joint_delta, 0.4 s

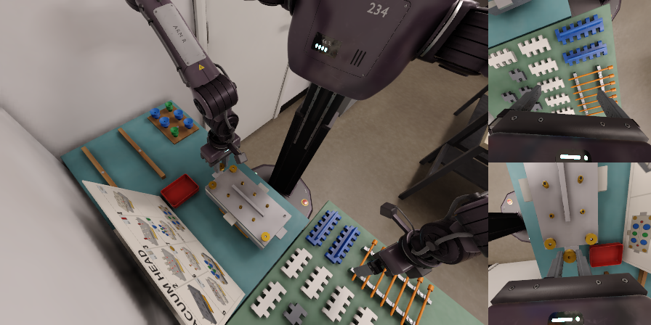R joints 91 42 -118 116 -64 -12 -95, 376 -162 141, 1 0 -100, 97 -25 0, 24. L joints 109 67 -131 113 -66 -2 -172, 401 329 183, 0 0 -100, -82 57 0, 110. Torso joints 874. Base. Camera 690 57 740, -51 -23 -83, -53 84 9

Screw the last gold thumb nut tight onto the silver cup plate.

R514313537437471556406477 L501501500501499499500500
